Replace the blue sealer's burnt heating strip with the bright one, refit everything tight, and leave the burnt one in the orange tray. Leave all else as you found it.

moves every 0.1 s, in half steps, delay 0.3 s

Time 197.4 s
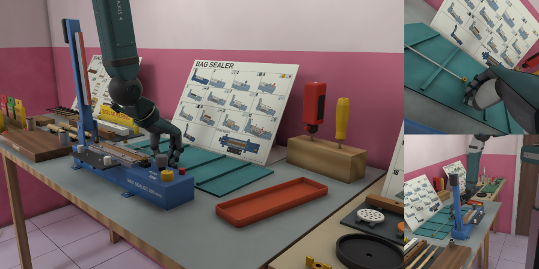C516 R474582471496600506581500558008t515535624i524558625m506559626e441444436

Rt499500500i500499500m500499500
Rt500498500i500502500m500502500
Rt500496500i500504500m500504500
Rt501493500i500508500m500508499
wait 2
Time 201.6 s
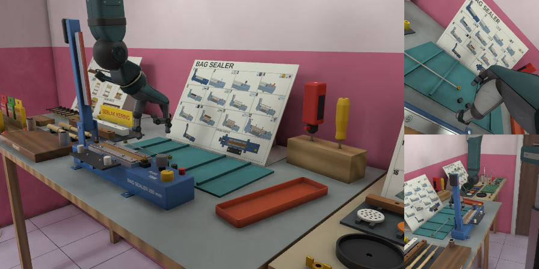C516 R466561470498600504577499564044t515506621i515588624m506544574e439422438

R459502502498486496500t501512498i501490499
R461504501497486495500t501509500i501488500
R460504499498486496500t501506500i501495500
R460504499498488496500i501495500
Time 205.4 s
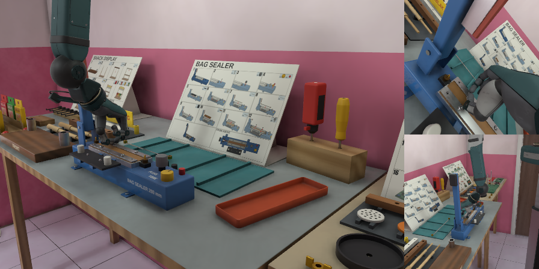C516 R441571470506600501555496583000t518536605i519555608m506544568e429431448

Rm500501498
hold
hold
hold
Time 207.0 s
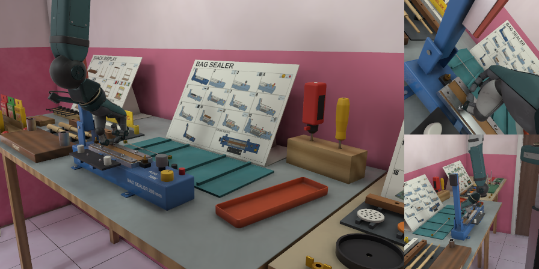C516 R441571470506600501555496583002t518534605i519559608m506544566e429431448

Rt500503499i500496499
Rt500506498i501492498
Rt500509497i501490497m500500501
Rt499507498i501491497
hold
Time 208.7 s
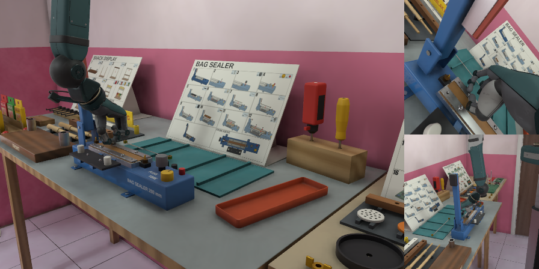C516 R441570470506600501555496583000t513538606i525553608m506544570e429431448

Rt508497500i493504500
Rt508498500i492503500
Rt506501499i496499499
Rt503504498i499494498
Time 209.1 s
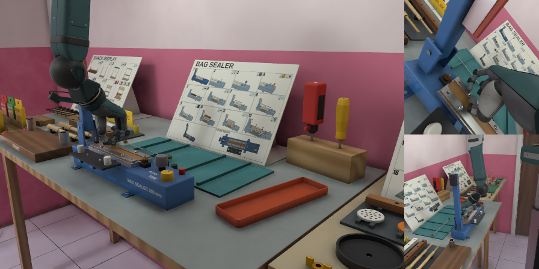C516 R441571470506600501555496583000t510536606i526557608m506544570e429431448

Rt501508497i501490497
Rt499508497i501490497
Rt499507498
hold
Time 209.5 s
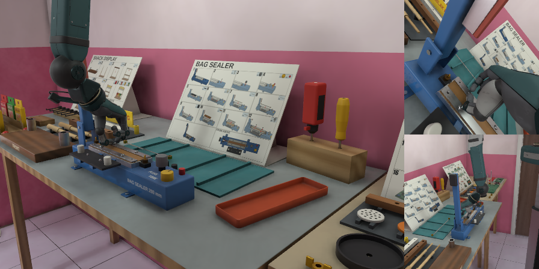C516 R441571470506600501555496583001t519535605i519558608m506544570e429431448

Rt499507497i502492496
Rt498508496
hold
Rt498509496i502492496
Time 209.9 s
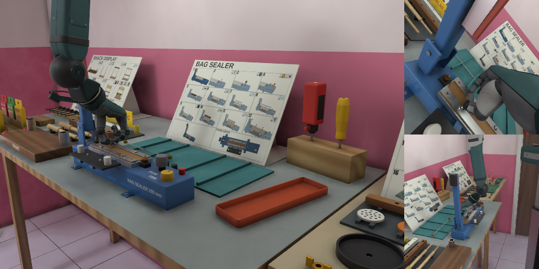C516 R441570470506600501555496583000t518536606i519555608m506544570e429431448

Ri502491496
hold
R500502500t496502500i501498500
Rt496499500i501501500
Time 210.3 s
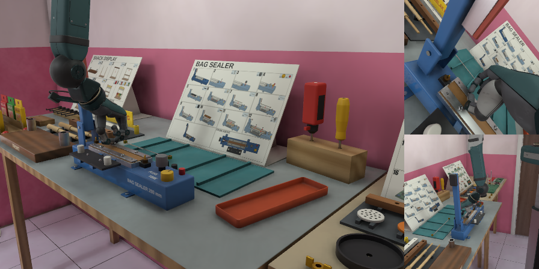C516 R441570470506600501555496583000t516537606i521555608m506544570e429431448

Rt495498500i502503500
Rt498497500i502504500
Rt502497499i498505500
Rt507497500i494504500
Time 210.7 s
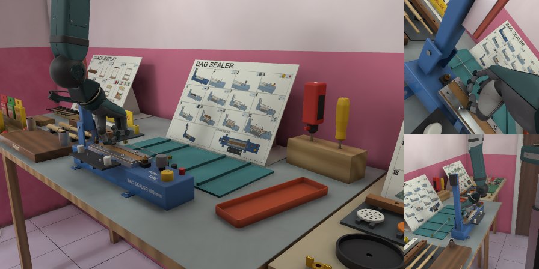C516 R441570470506600501555496583000t511538606i525553608m506544570e429431448

Rt509498500i492503500
Rt507499500i494500500
Rt504503499i498496499
Rt501507498i500491498
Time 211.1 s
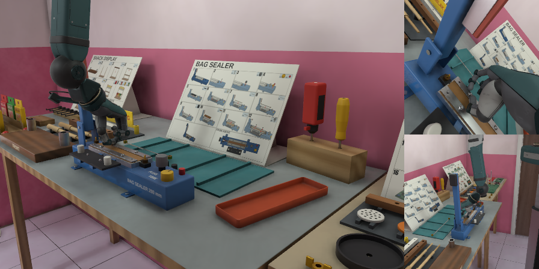C516 R441571470506600501555496583001t512535605i524558608m506544570e429431448

Rt500509497i501490497
Rt499507498i501492497
Rt499507497
Rt498507497
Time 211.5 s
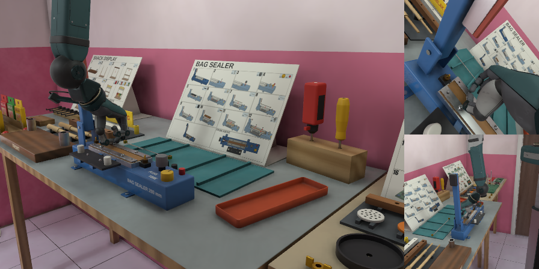C516 R441571470506600501555496583000t519536605i519556608m506544570e429431448

Rt498508496i502492496
hold
Rt498509496i502492496
Ri502492496
hold
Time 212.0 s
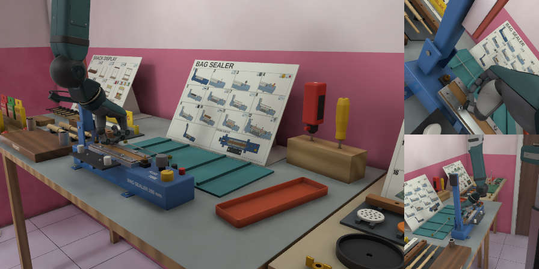C516 R441570470506600501555496583000t517537606i519555608m506544570e429431448

Ri500491496
Rt496501499i502499499
Rt494498499i503502499
hold
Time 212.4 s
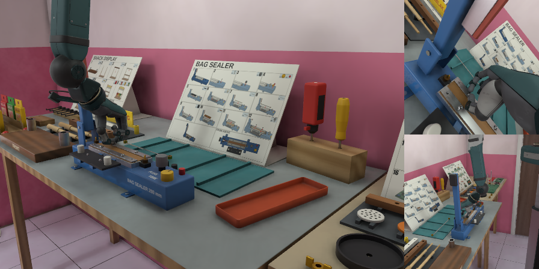C516 R441570470506600501555496583000t514537606i524554608m506544570e429431448

Rt500497499i500504500
Rt505497500i496504501
Rt509498500i493504500
Rt508499500i493502500
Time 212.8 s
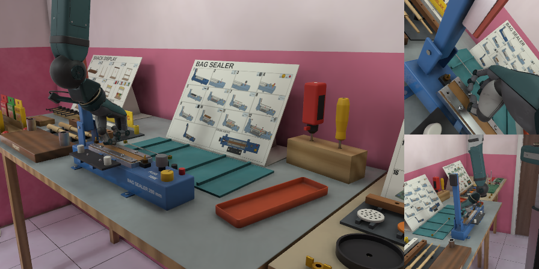C516 R441571470506600501555496583000t509537605i526555608m506544570e429431448

Rt505501500i496498499
Rt502505499i499493499
Rt501508498i501490498
Rt499508497i501491497
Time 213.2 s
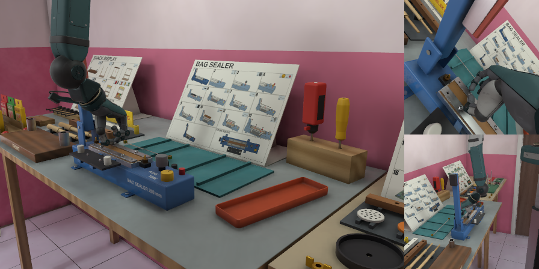C516 R441571470506600501555496583002t518534605i519559608m506544570e429431448

hold
Rt498507497
Rt498508496i502492496
hold
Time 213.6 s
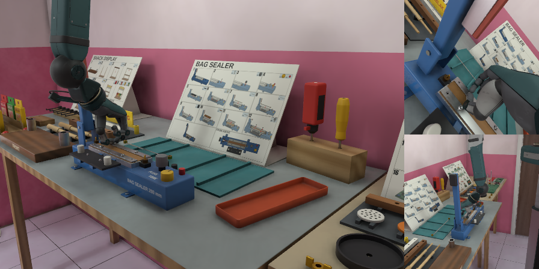C516 R441570470506600501555496583000t518536606i519555608m506544570e429431448

hold
Rt499509496i502492496
Rt499509496
Ri501491496
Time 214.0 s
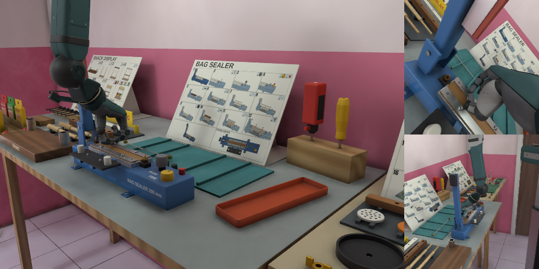C516 R441570470506600501555496583000t516537606i520555608m506544570e429431448

Rt497502500i502498500
Rt495499500i503501500
Ri502503500
Rt498497499i501504500
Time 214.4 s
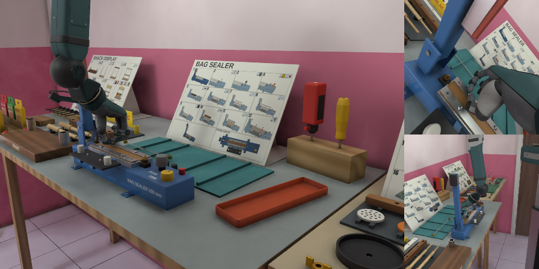C516 R441570470506600501555496583000t513537606i525553608m506544570e429431448

Rt503497499i497505500
Rt507497499i493504500
Rt509498500i492503500
Rt507500500i495500500
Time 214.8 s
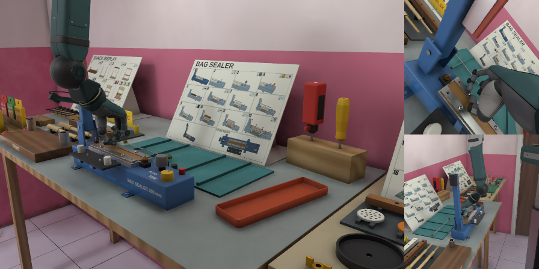C516 R441571470506600501555496583000t509537606i527555608m506544570e429431448

Rt503503499i498495498
Rt501507498i501491497
Rt500509498i501490497
Rt499507498
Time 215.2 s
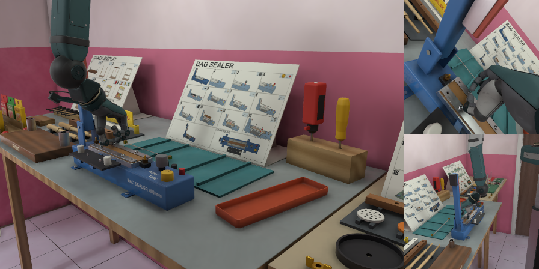C516 R441571470506600501555496583003t518534605i519559608m506544570e429431448

Ri502492497
Rt498507497
Rt498508496
Ri501492496
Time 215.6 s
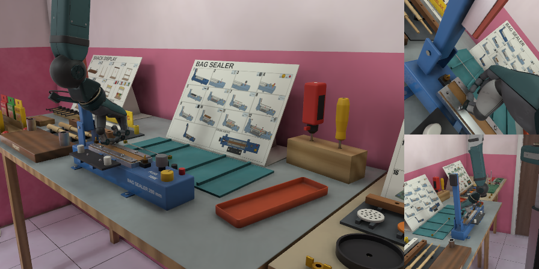C516 R441570470506600501555496583000t518537606i519555608m506544570e429431448

Rt499509496i501492496
Rt499509496
hold
Rt500509496i499492496
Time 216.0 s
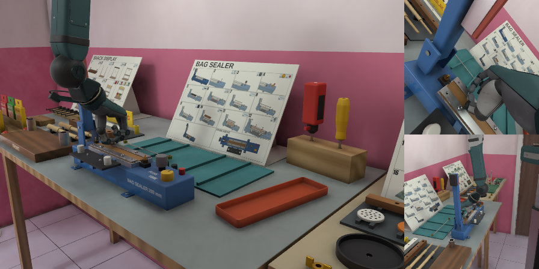C516 R441570470506600501555496583000t516537606i520555608m506544570e429431448

Rt496500499i503499499
Rt494498499i505501500
Rt496498499i504502499
Rt501497500i500504500
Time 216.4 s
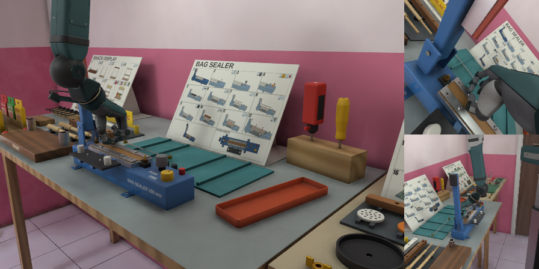C516 R441570470506600501555496583000t513537606i522554608m506544570e429431448

Rt507497500i495505500
Rt509498500i492504500
Rt507499500i493501500
Rt504502499i497497499
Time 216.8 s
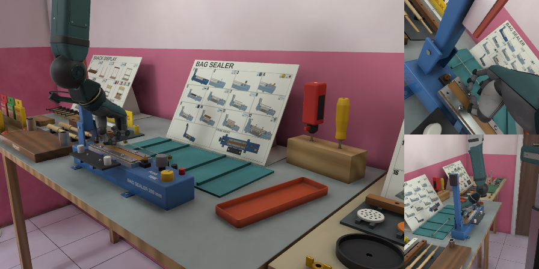C516 R441571470506600501555496583000t509536605i526556608m506544570e429431448

Rt502506498i500492498
Rt501509497i502490497
Rt499507498i501492498
Ri501492497
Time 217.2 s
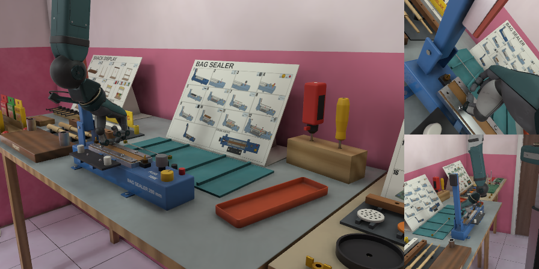C516 R441571470506600501555496583002t518534605i518559608m506544570e429431448

Rt498507497
Rt498508496i502492496
hold
Rt498509496
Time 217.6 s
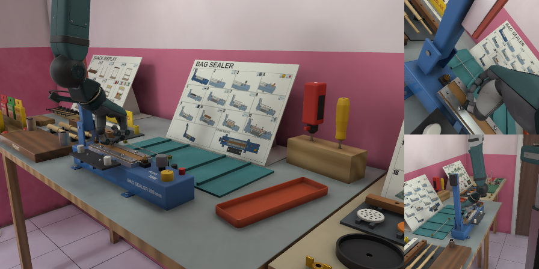C516 R441570470506600501555496583000t518536606i519555608m506544570e429431448

Ri501492496
hold
Rt500509496i500491496
Rt497501500i502499500
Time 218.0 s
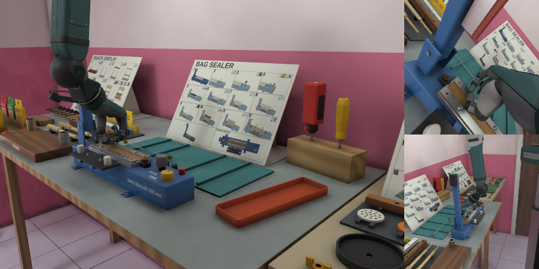C516 R441570470506600501555496583000t516537606i521555608m506544570e429431448

Rt495499500i503501500
Ri503503500
Rt499497499i501504500
Rt504497499i496505500
